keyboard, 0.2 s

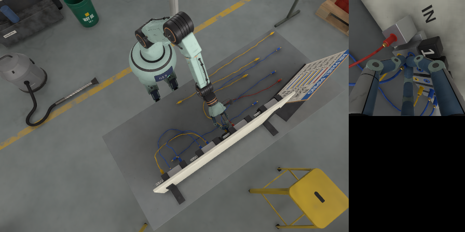R 198 1116 366, 47 55 -68, -55 -42 -72, 6, tips 0 -11 146, 6 3 144, -11 10 146. Base. Camera 2083, -8 93 36, 100 8 0

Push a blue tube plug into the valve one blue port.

> d2 s1 x6
